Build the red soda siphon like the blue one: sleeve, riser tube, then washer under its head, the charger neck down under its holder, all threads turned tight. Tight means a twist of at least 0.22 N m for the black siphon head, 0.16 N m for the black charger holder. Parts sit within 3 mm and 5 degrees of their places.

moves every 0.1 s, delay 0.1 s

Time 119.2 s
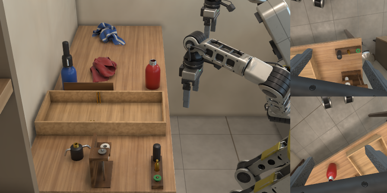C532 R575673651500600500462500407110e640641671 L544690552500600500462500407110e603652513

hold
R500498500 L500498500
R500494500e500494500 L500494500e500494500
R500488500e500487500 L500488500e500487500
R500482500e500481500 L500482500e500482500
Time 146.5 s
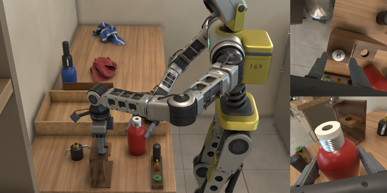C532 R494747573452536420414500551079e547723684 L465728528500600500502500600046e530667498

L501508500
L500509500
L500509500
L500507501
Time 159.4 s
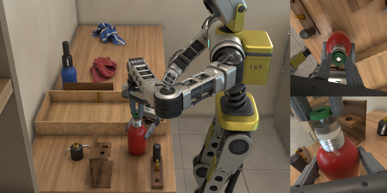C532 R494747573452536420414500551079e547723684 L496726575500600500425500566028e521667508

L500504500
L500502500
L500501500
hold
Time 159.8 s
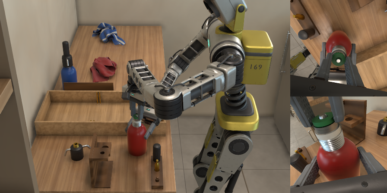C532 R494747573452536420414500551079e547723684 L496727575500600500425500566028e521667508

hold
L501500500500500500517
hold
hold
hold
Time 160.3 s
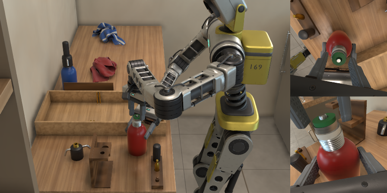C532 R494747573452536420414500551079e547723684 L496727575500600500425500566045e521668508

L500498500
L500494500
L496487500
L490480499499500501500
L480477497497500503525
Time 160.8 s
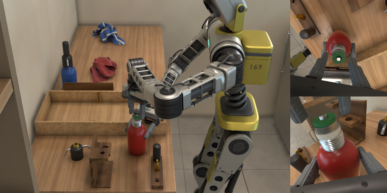C532 R494747573452536420414500551079e547723684 L495723575500600500425500566045e520665508

L467478494495500504500
L455483492494501505500
L445489490493501507500
L440494489492501508500e484492524
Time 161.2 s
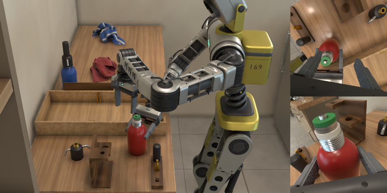C532 R494747573452536420414500551079e547723684 L479715573493600493425500566070e516662514

L438498489491501508500e485493525
L440505490492502508500e484499528
L444513490492502507500e486504528
L451524491493501506500
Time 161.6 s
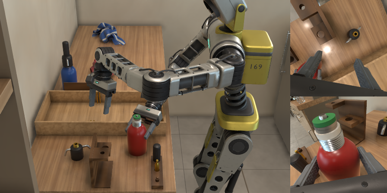C532 R494747573452536420414500551079e547723684 L453715569483597481426500568070e509661526

L460536493495501506500
L469547495496501505500
L478552496497500503500
L485550498498500502500
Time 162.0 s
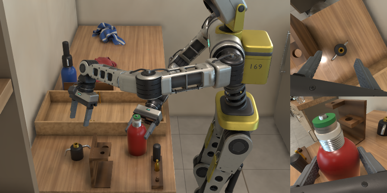C532 R494747573452536420414500551079e547723684 L437731566477594474427500568070e506670537

L490543498498501502500
L494532499499501502500
L498520500
L500510500
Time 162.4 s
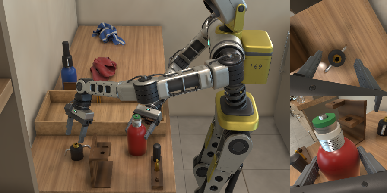C532 R494747573452536420414500551079e547723684 L433747565475593473427500569070e505677542

hold
L500501500
hold
hold
L500503500
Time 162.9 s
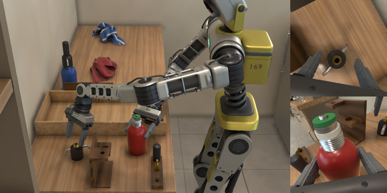C532 R494747573452536420414500551079e547723684 L433749565474593473427500569070e505678543

L500507500
L501514500
L501519500
L501522500
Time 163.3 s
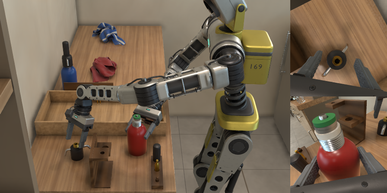C532 R494747573452536420414500551079e547723684 L433753565474593473427500569070e506681544

L501522501
L501519500
L500514500
L500509500
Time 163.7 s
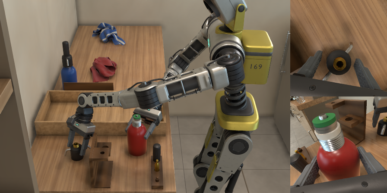C532 R494747573452536420414500551079e547723684 L433762565474593473427500569070e507685548

L500505500
hold
hold
hold
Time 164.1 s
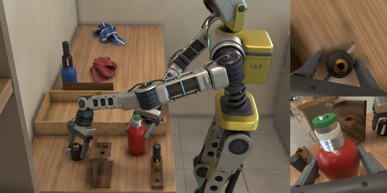C532 R494747573452536420414500551079e547723684 L433764565474593473427500569070e507686549

L500500500500500500474
hold
hold
hold
L500498500
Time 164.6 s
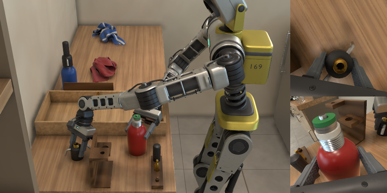C532 R494747573452536420414500551079e547723684 L433764565474593473427500569052e507686549

L500494500
L500486500
L501476500
L502464500
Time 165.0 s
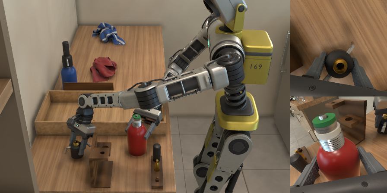C532 R494747573452536420414500551079e547723684 L433759565474593473427500569052e506683545

L504453501
L506445501
L508440501
L513441502500499500500
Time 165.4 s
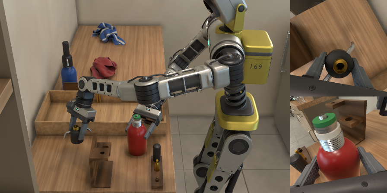C532 R494747573452536420414500551079e547723684 L436736565474593473428500569052e506671536

L520446503500498500500
Re500500499 L530458505500497499500e506475482
L540470507500495499500
L551483509500493499500
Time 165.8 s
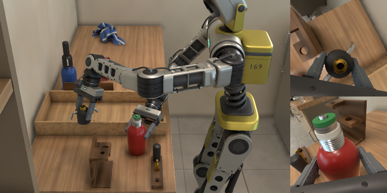C532 R494747573452536420414500551079e547723684 L448717567475593472424500566052e508661528

L559493510500492499500
L564499510500491499500
L566501511500491499500
L562501510500491499500
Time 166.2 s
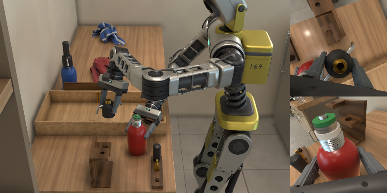C532 R494747573452536420414500551079e547723684 L474715571478593469417499556052e512660521

L554501509500492499500e501494499
L543501507500494499500e500486502
L530501506500496499500
L518501504500497499500
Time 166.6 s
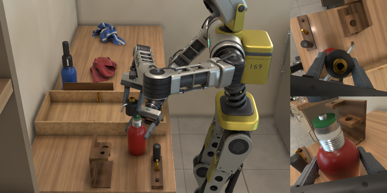C532 R494747573452536420414500551079e547723684 L493715574481593467413500549052e512657521

hold
hold
hold
L500501500
L500503500
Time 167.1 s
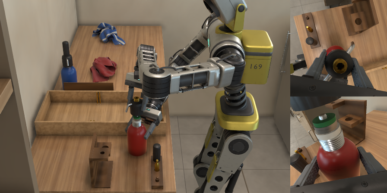C532 R494747573452536420414500551079e547723684 L495716574482593467412500547052e512657521

L500506500
L500509500
L500511500
L501513500
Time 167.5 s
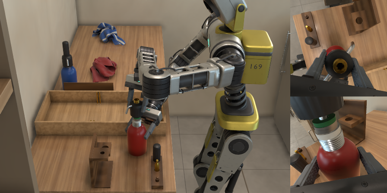C532 R494747573452536420414500551079e547723684 L495719574482593467412500547052e511659521

L501513500
L500513500
L500511500
L500510500
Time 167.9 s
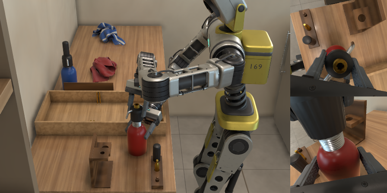C532 R494747573452536420414500551079e547723684 L495725574482593467412500547052e511662522

L501507500
L500504500
hold
hold
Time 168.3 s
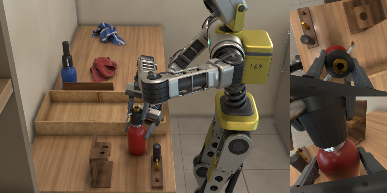C532 R494747573452536420414500551079e547723684 L495727574482593467412500547052e511663522

L500503500500500500516
hold
hold
hold
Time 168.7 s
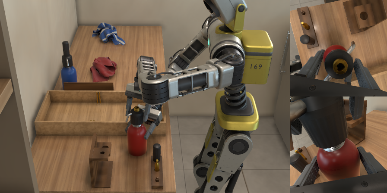C532 R494747573452536420414500551079e547723684 L495728574482593467412500547068e511663522

L501497500
L501495500501500500500
L500491500504500498500
L500488501508500496500
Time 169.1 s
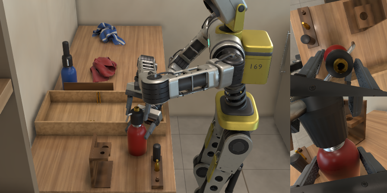C532 R494747573452536420414500551079e547723684 L495726574483594469412500547068e512663520

L501486501512499494500
L501484502516497492500
L501486502517495492500
L501491502515493493500
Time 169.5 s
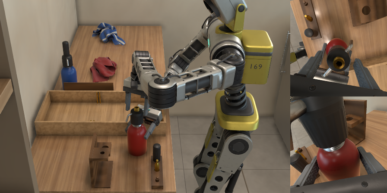C532 R494747573452536420414500551079e547723684 L495719575494599490410499544068e518662511

L501499502511492495500
L500507501506492498500
L500514500502494499500
L500517500e500505500
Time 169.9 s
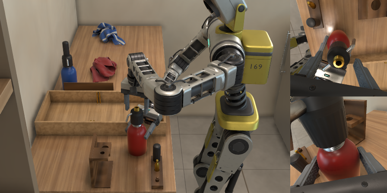C532 R494747573452536420414500551079e547723684 L495722575500600500406500533068e520664508

L500516500e499502501
L501512500e500502500
L501507500500500500476
hold
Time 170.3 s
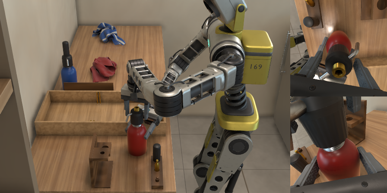C532 R494747573452536420414500551079e547723684 L495727575500600500406500533051e520665508

hold
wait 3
L500501500500510500500
L500501500500522500500
L500501500500536500500
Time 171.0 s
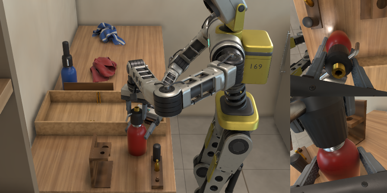C532 R494747573452536420414500551079e547723684 L495727576500600500409500542051e520665508

L500501500500548500500
L500501500500555500500
L501501500500557500500
L501501500500557500500e500496499
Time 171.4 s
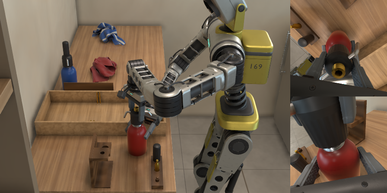C532 R494747573452536420414500551079e547723684 L495727576500600500459500591051e520666508

L500502500500557500500
L500502500500557500500
L501502500500557500500
L501502499500557500500
